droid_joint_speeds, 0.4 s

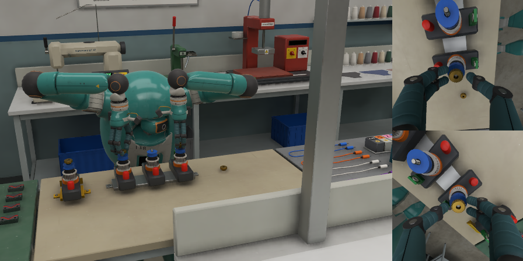R joints 137 72 -86 112 115 -90 107, 452 -159 140, -1 0 -100, 77 -63 -1, 32, tips 0 -25 146, 12 24 146, -12 24 146. L joints 124 51 -66 104 -74 101 -107, 451 50 139, 1 0 -100, -98 18 -1, 32, tips 0 25 145, 12 -24 147, -12 -24 147. Torso joints 368. Base. Camera 1867 -319 688, -90 28 -33, 30 96 -1

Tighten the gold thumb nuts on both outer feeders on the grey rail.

[-0.12, 0.00, 0.17, 0.02, -0.05, -0.09, -2.04, 0.74, 0.000, 0.000, 0.000, 0.000, 0.000, 0.000, 0.000, 0.000, 0.000, 0.16, 0.04, -0.21, -0.02, 0.10, -0.14, 2.04, 0.75, 0.000, 0.000, 0.000, 0.000, 0.000, 0.000, 0.000, 0.000, 0.000, -0.001, 0.000, 0.000, 0.000]
